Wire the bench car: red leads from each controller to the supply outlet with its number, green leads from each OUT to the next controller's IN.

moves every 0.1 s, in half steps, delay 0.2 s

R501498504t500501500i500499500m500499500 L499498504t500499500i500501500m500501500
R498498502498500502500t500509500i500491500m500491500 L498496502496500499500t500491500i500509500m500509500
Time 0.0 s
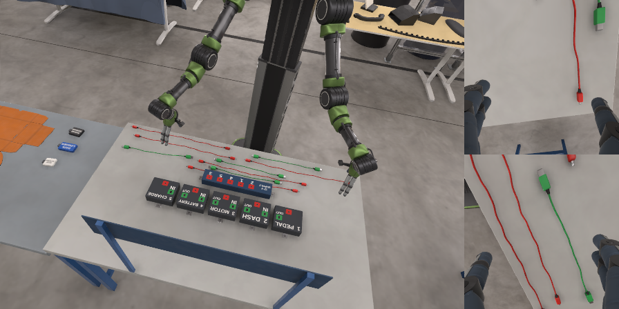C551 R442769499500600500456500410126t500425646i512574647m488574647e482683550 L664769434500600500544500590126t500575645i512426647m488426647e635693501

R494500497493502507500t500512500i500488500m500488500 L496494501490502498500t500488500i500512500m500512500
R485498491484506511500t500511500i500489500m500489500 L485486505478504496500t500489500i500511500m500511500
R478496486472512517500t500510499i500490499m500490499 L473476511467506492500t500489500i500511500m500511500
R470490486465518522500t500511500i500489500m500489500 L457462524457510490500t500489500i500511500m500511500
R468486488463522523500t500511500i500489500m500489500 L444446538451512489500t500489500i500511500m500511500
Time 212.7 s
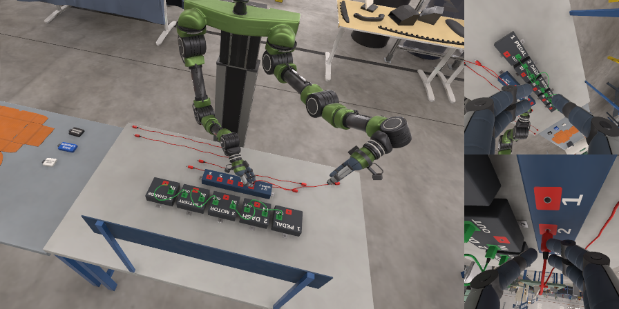C551 R547778433559576474520517597011t500487646i512514647m488515647e482767539 L602683379458590495434465433026t500522646i512479647m488479647e607675467

Rt500506500i500493499
Rt500503500i500496500m500499500
Rt500504498i500496498m500495499
Rt500504497i500495497
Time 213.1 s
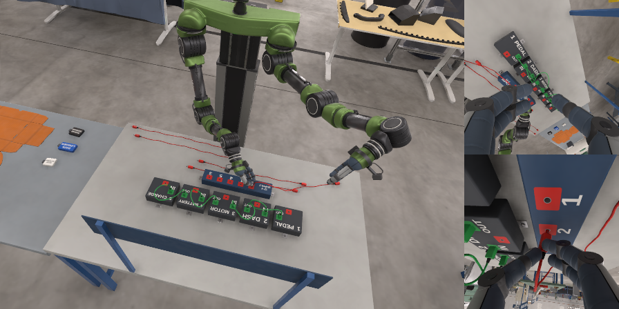C551 R547778433559576474520517597002t500492646i512509647m488515647e482767539 L602683379458590495434465433026t500522646i512479647m488479647e607675467

R500500502t500506497i500494497m500494498
R500502502m500496499
R500506502t500503499i500496499
R500510502
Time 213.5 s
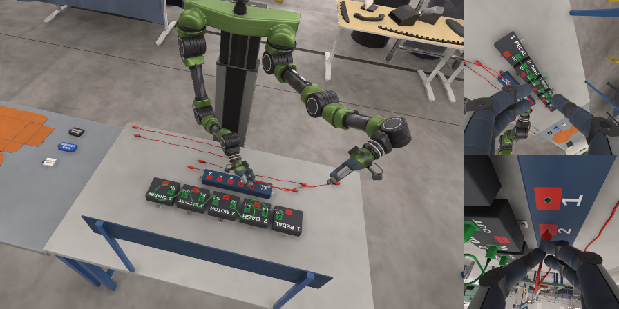C551 R547778433559576474520517597000t500495644i512506646m488510645e482767539 L602683379458590495434465433026t500522646i512479647m488479647e607675467

Rt500503499i500495499m500499500
R499510504t500504498m500498499
Rt500505498i500495498
Rt500506498i500494498m500497499
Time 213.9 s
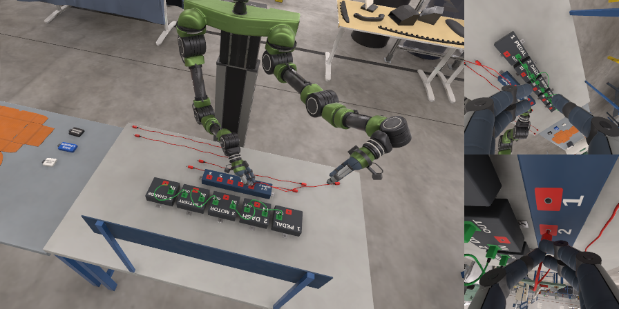C551 R547778433559576474520517596000t500496644i512505646m488508645e482767539 L602683379458590495434465433026t500522646i512479647m488479647e607675467

Ri500495498
Rt500502499i500498499m500501500
hold
R499512506
R498516510t500503499i500497499m500499500
R498520512t500504499i500496499m500498500
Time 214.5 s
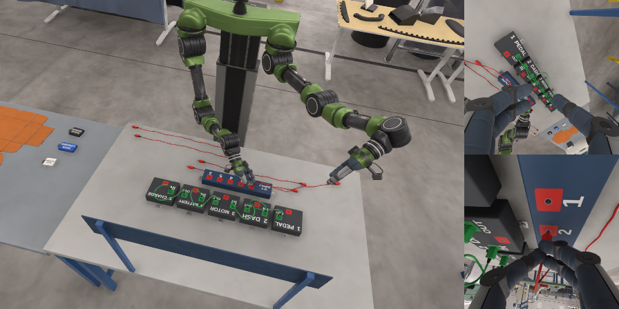C551 R547778433560576474520518596000t500496644i512505646m488508645e482767539 L602683379458590495434465433026t500522646i512479647m488479647e607675467

R498524512t500502499i500497499m500499500
R496524511
R494524509t500503499
R492524509
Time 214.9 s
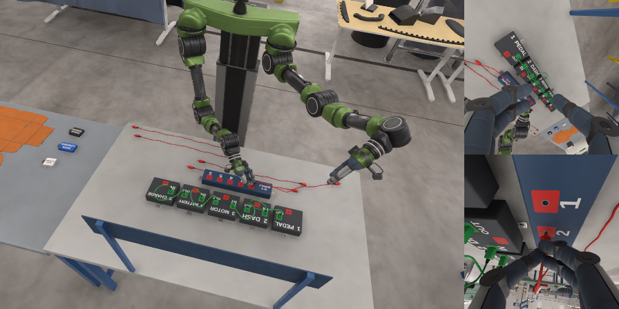C551 R547779434560575473520518596000t500496644i512504646m488507645e482767540 L602683379458590494434465433026t500522646i512479647m488479647e607675467

hold
hold
hold
hold
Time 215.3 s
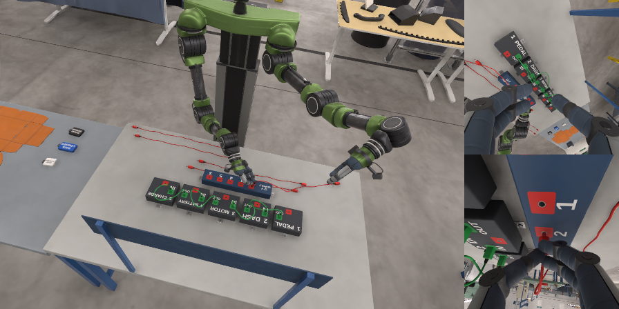C551 R547779435561575473520518596000t500495644i512504646m488506644e481768541 L602683379458590495434465433026t500522646i512479647m488479647e607674467

R491532504
R490538508
R492540509
R497540507
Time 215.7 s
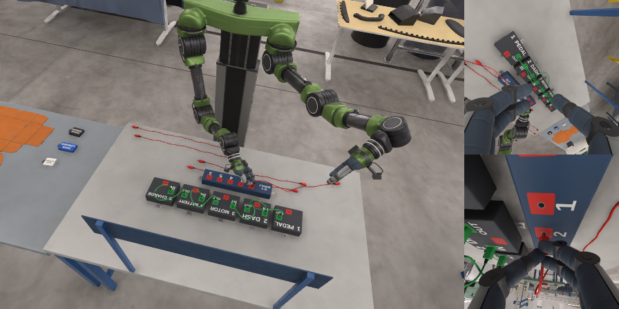C551 R546779435561575473520518596000t500495644i512504646m488506644e481768541 L602683379458590494434465433026t500522646i512479647m488479647e607674467

R500538502
R502538498
R501538496
R497538495
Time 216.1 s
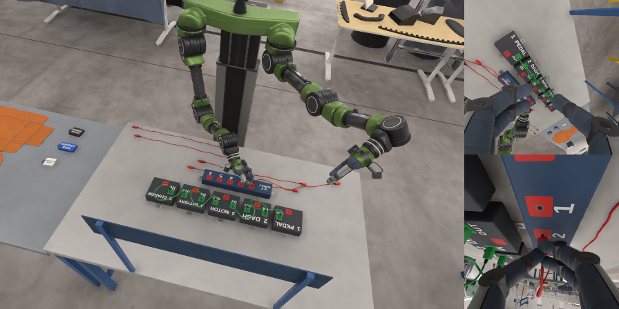C551 R546780435561574473520519596000t500495644i512504646m488506643e481768542 L602683379458590494434465433026t500522646i512479647m488479647e607674467

R493538497
R490538500
R491538504
R495538507
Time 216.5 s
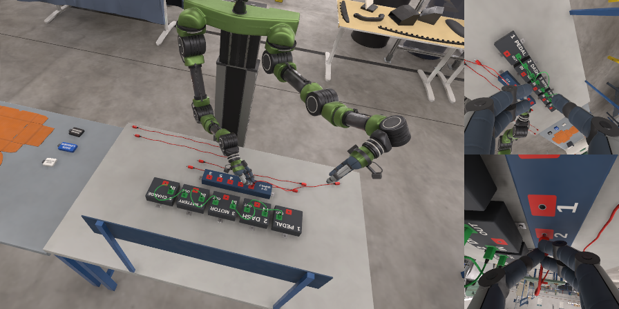C551 R546780434562574473520518596000t500495644i512504646m488506643e481768541 L602683379458590494434465433026t500522646i512479647m488479647e607674467

hold
R498536508
hold
hold
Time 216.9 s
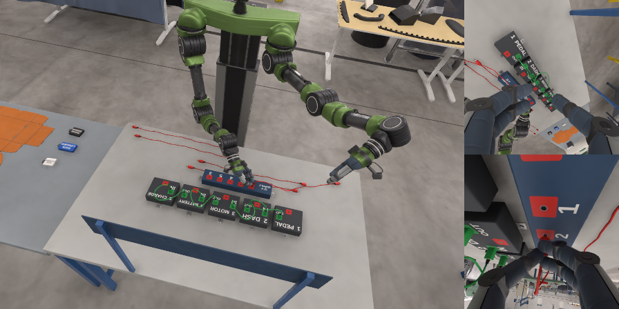C551 R546780434562574473520518596000t500494644i512504646m488505642e481768541 L602683379458590494434465433026t500522646i512479647m488479647e607674467

R496544509
R495552513
R499552516
R503552515
R507552507
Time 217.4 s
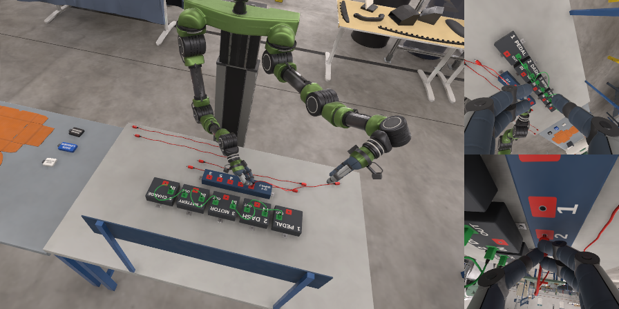C551 R546780435562574472521519596000t500494644i512504645m488505642e480768541 L602683379458590494434465433026t500522646i512479647m488479647e607674467

R510548500
R514532492
R514520492
R509520494
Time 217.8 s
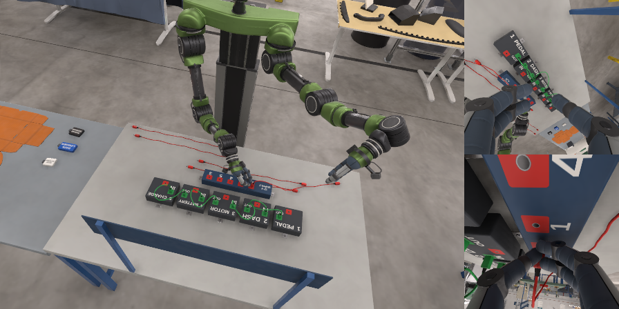C551 R544784436560575473521518596000t500492645i512502644m488504641e480769543 L601683379458590494434465433026t500522646i512479647m488479647e607674467

R507520495
R509520498
R512520500
R514520501
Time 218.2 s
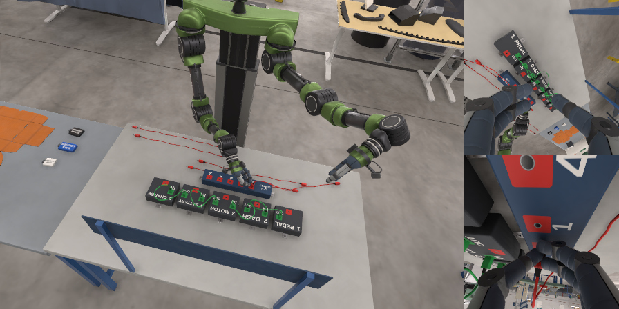C551 R544784436560575474520518596000t500493645i512502644m488506642e480769542 L601683380458590494434465433026t500522646i512479647m488479647e607674467

hold
hold
hold
R506508501i500500501m500502504
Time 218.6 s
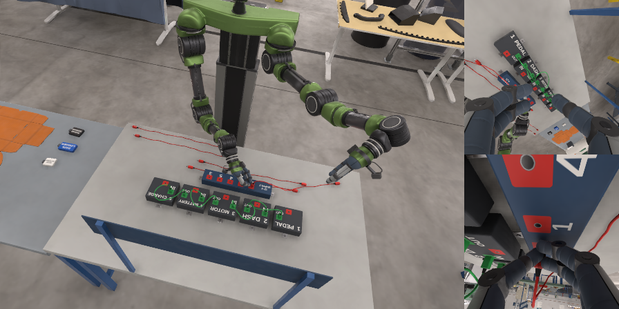C551 R544784436560575473520518596000t500493645i512502644m488506642e480769543 L601683379458590494434465433026t500522646i512479647m488479647e607674467

R500498502t500502499i500503501m500504504
R500496502t500495500i500509502m500507504
Rt500491501i500513502m500508503
Rt500490501i500513503
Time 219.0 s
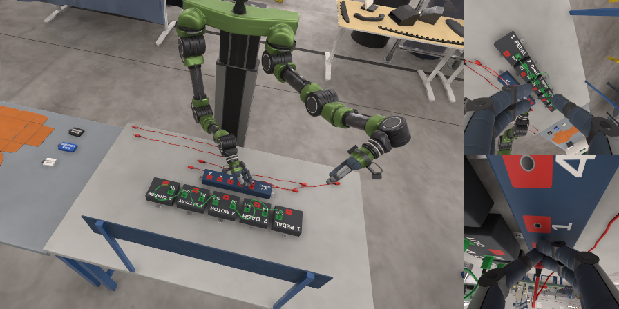C551 R544784436560576474520517596000t500494645i512502644m488508644e480769543 L602683379458590495434465433026t500522646i512479647m488479647e607674467

R499496506t500491501i500513503m500504501
R502488500t500497500i500511503
R507480493i500510502
R513470486i500508502
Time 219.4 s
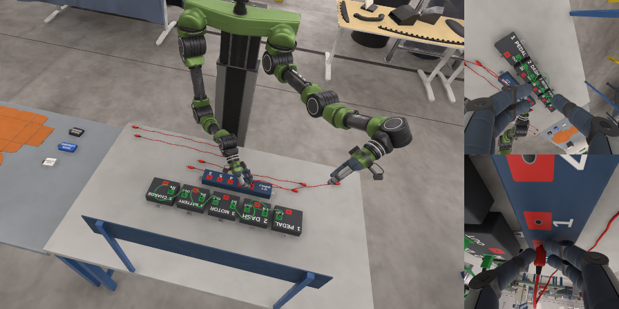C551 R545783436559576474520517596013t500483646i512512645m488515646e480769543 L602683379458590494435465433026t500522646i512479647m488479647e607675467

R515466485t500501500i500501500
R512474490i500496500
R505484495i500495499m500499500
hold
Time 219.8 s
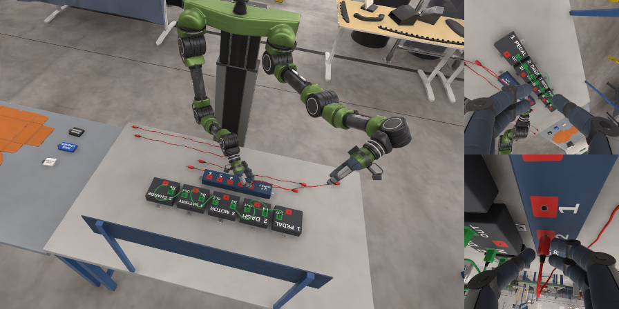C551 R546779434559576474520517597017t500484645i512520647m488516647e481768540 L602683379458590495434465433026t500522646i512479647m488479647e607675467

hold
hold
R500498502i500498500
Rt500504500i500499500m500496500
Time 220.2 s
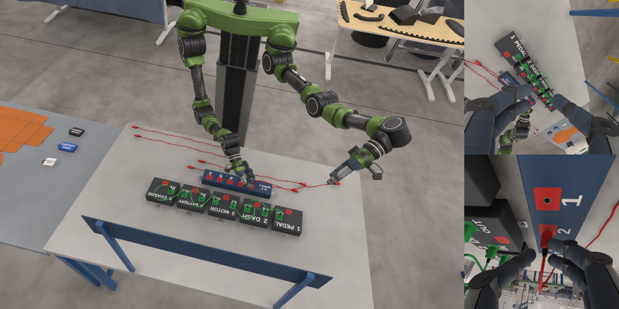C551 R547778433559576474520517597015t500484645i512516647m488515647e482767539 L602683379458590495434465433026t500522646i512479647m488479647e607675467

Rt500505500m500495500
Rt500505500m500495500
Rt500505500m500495500
Rt500505500m500494500
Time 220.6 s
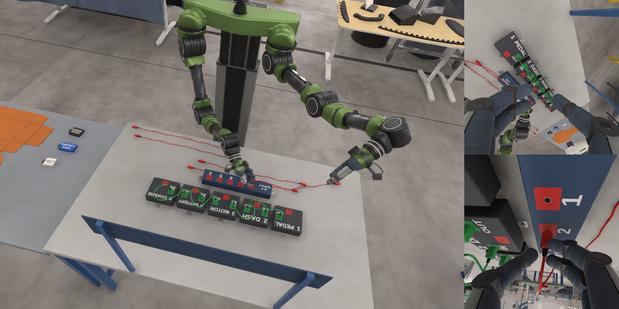C551 R547778433559576474520517597009t500487646i512516647m488512647e482767539 L602683379458590495434465433026t500522646i512479647m488479647e607675467

Rt500505500m500494500
Rt500505500m500499499
Rt500503499i500497499m500496498
Rt500509496i500492498m500491496
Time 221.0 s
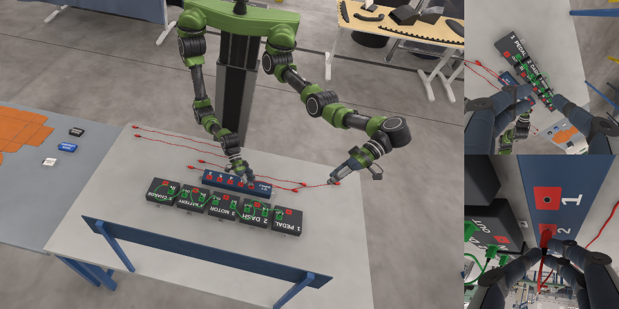C551 R547778433559576474520517597003t500492646i512516647m488509648e482767539 L602683379458590495434465433026t500522646i512479647m488479647e607675467

Rt500512493i500488496m500487495
Rt500507497i500492498m500491497
Rt500505498i500494499m500493498
hold
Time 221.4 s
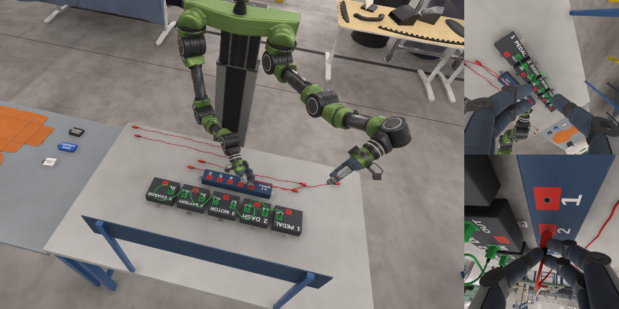C551 R547778433559576474520517597000t500494645i512515647m488508647e482767539 L602683379458590495434465433026t500522646i512479647m488479647e607675467

R500502502i500495498
R500504500i500494498m500493497
R500508500
R500510502
R498510502
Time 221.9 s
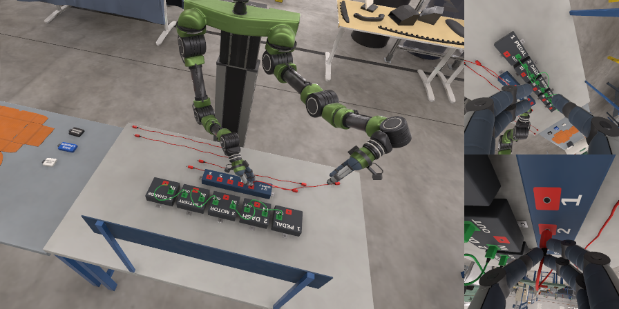C551 R547778433559576474520517597001t500493646i512515647m488508648e482767539 L602683379458590495434465433026t500522646i512479647m488479647e607675467

hold
hold
R499514504t500507497i500494498m500492497
R498520508
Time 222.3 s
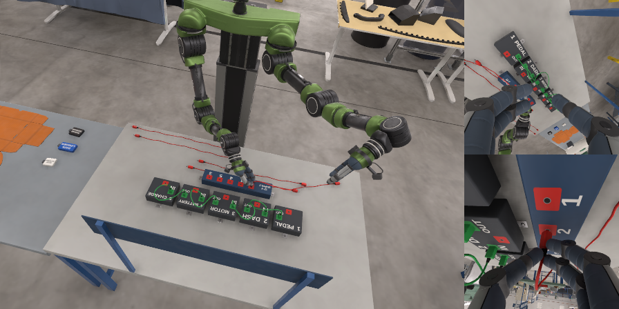C551 R547778433560576474520517596000t500493646i512514647m488508647e482767539 L602683379458590495434465433026t500522646i512479647m488479647e607675467

R498526510t500509496i500492497m500491496
R496530509
R494526509t500510495i500492497m500490496
hold
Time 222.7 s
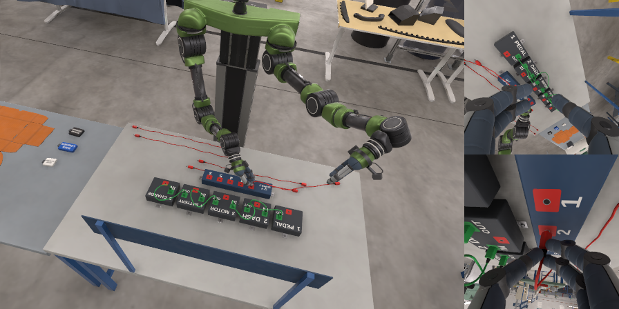C551 R547779433560576474520518596000t500494645i512513646m488507647e482767539 L602683379458590495434465433026t500522646i512479647m488479647e607674467

Rt500512494i500492497m500489495
R495522505
Rt500514494i500491497m500488495
hold
R497522506t500515493i500490497m500487495
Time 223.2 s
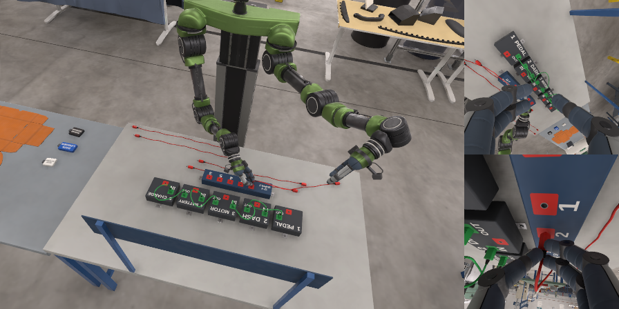C551 R546780434560575473520518596000t500493645i512512646m488507647e481768540 L602683379458590495434465433026t500522646i512479647m488479647e607674467

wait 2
R495528507 Lt500496499i500503499m500503499
R494532509 Lt500499500i500501500m500502500
R496532509 Lt500496498i500503499m500503499
R500532508 Lt500501500i500500501m500500501
R499532504
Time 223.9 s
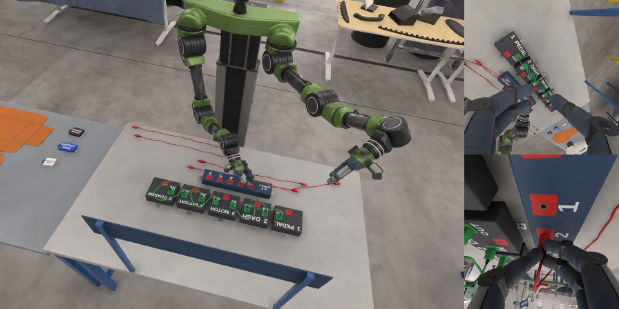C551 R546780434560575473520518596000t500493645i512511646m488507647e481768541 L602683379458590494434465433022t500520645i512481646m488480646e607674467

R498530502 Lt500502501
R495530503
R497528506
R497514506t500509496i500495498m500493497
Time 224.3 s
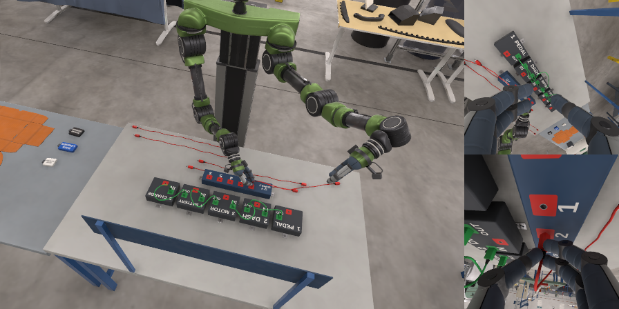C551 R546780434560575473520518596000t500493645i512510646m488506647e481768541 L602683379458590494434465433023t500520645i512481647m488480647e607674467

R497498506t500496499i500503500m500504499
R495492507502500502500t500488501i500508501m500512500 L500500500494500497500
R490484510498500500500t500486501i500510501m500513500 L506500501487500493500
R481466513496500497500t500487501i500507501m500511500 L514506503476498485500
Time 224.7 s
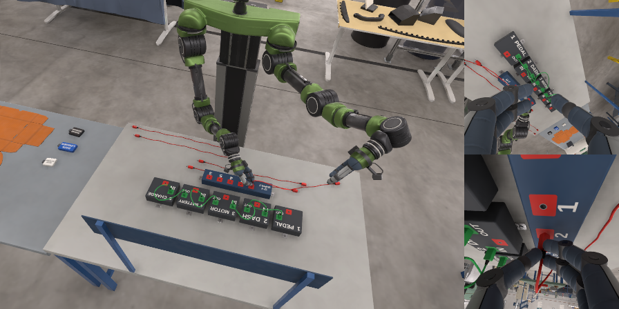C551 R546780434560576474520517596002t500491644i512511645m488509647e481768540 L602684379458590495434465433023t500521645i512481647m488480647e607674467

R473448515494500497500t500495500m500505500 L522512504467496479500
R458426518491502494500 L529522510463492472500
R445404520485504493500t500501500 L536530515461490468500
R435388522481508492500t500501500 L542540526462486466500
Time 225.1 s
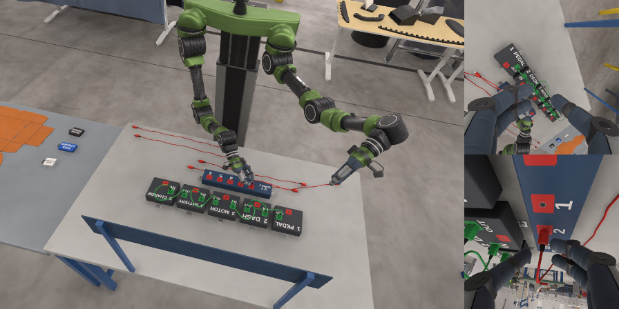C551 R543775436560575472520519596024t500478646i512519647m488520646e480769541 L605685378465592483432462437023t500521645i512481647m488480647e608683467

R430380523477508492500 L546546535464482465500
R435386522475508491500 L552554549466480463500
R439394519473508491500 L556560558470476464500
R444402516473510491500 L558570566475474463500
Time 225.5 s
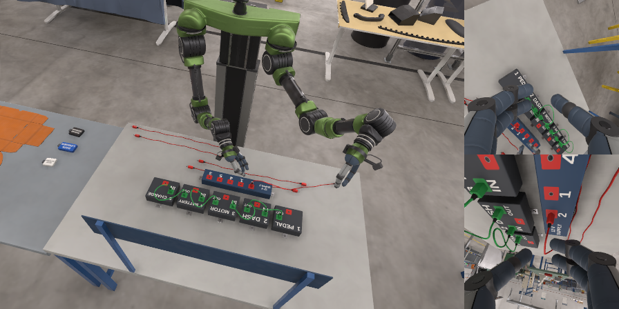C551 R535761438562570465524526594023t500479646i512519647m488520646e477770544 L611690380480592465430462439023t500521645i512481647m488480647e608703469

R444406514473510491500 L563578575477470463500
R446408514473510491500 L564586582483468464500
R446408514473510491500 L566594590486466465500
R446408514475510491500 L564598592492466466500
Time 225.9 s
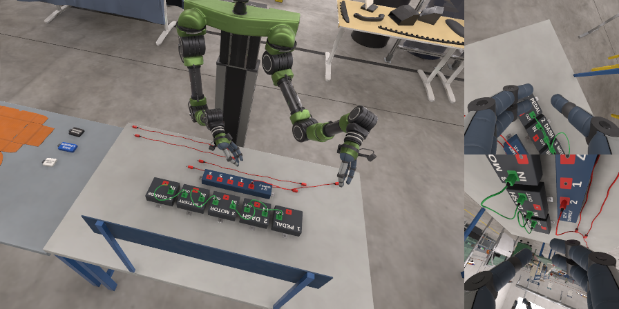C551 R526743440563560451531538587023t500479646i512519647m488520646e475771546 L622702390507586449432467434023t500521645i512481647m488480647e607724477

R448408514475510491500 L561602593496466469500
R448410514475510491500 L559604593499466471500
R448410514475510493500 L557608593503468472500
R448410514475510493500 L557608593507468473500
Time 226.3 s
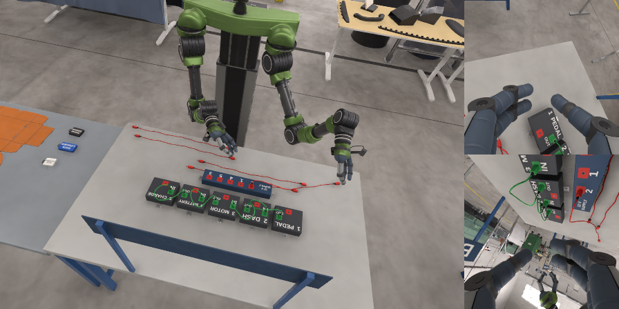C551 R518729441563550440537548580023t500479646i512519647m488520646e473772547 L632717403530580448440474424023t500521645i512481647m488480647e604744489

R446408514475510493500 L556610590511470476500
R446408514475510493500 L554610590515470476500
R446408514475510493500 L554610588517472477500
R446408514475512493500 L554610588521472476500
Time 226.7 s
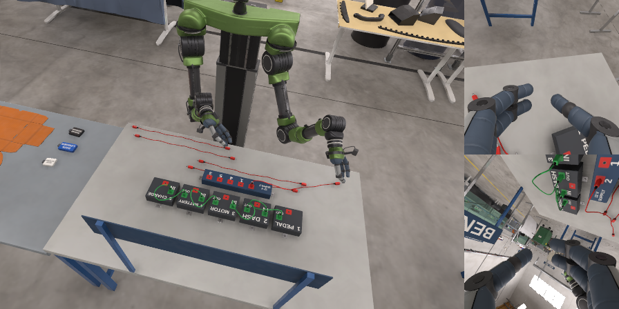C551 R510715443561539431543556571023t500479646i512519647m488520646e471771546 L642734417549576458450484415023t500521645i512481647m488480647e598758503

R448408514474512495500 L556610588523474476500
R449410512474512495500 L556612588525474474500
R451414513474510495500 L556612588527476475500
R457426512478508496500 L557612586530478473500
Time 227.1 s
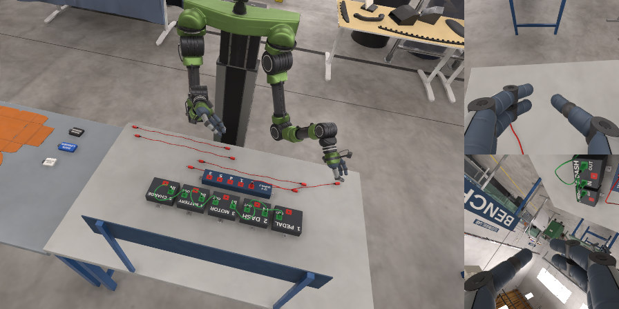C551 R502701444558528423549563560023t500479646i512519647m488520646e470770543 L651751430563573474462499408023t500521645i512481647m488480647e592767516

R466442510484506497500 L555610584532480474500
R478464506490504498500 L550608577529484475500
L544604566527488479500
L530584546519492485500
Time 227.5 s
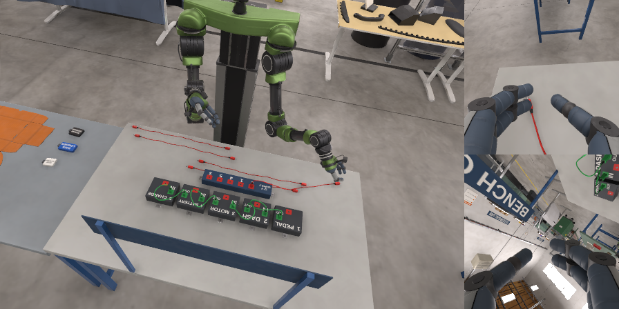C551 R496690446555519419552568551023t500479646i512519647m488520646e469769539 L660768443574566492474518405023t500521645i512481647m488480647e587772527

L517560528
R497498504 L506534513505498495500
hold
hold
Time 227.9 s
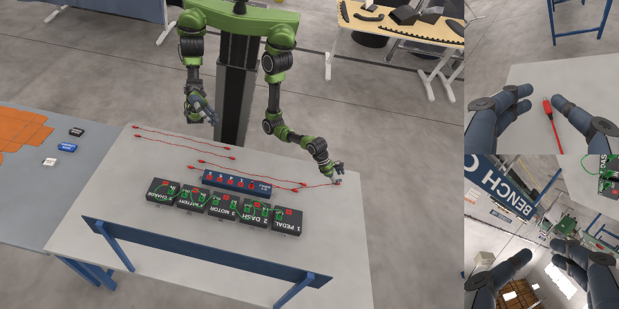C551 R495688446555517418553569550023t500479646i512519647m488520646e469768538 L665780450579561502480529406023t500521645i512481647m488480647e583774534

hold
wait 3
L498498500
hold
hold
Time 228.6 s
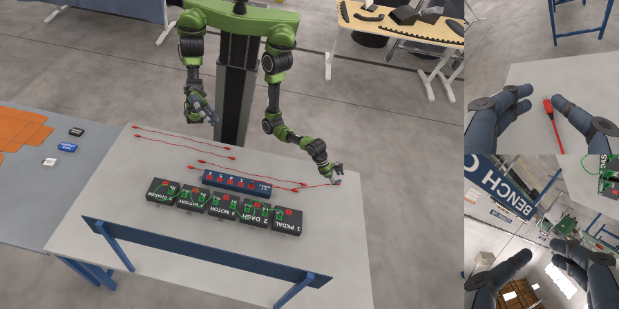C551 R495688446555517418553569550023t500479646i512519647m488520646e469768538 L665782451580560503481530407023t500521645i512481647m488480647e583775535

L500496500
hold
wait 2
L500516500500494500500
L502536500498488500500
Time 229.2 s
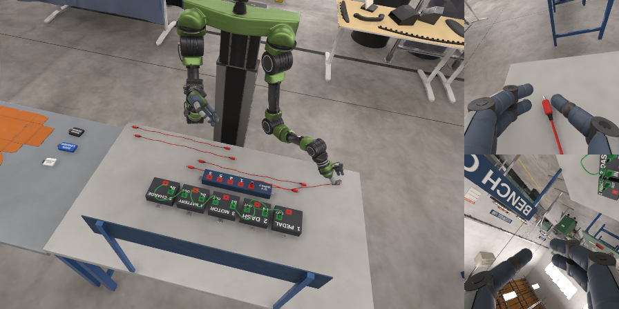C551 R495689446555517418553569550023t500479646i512519647m488520646e469768538 L665782450580560503481530407023t500521645i512481647m488480647e583775534

L502554498498484500500
L504560499498482500500
L502556498
L502548500t500496500i500505499m500505499
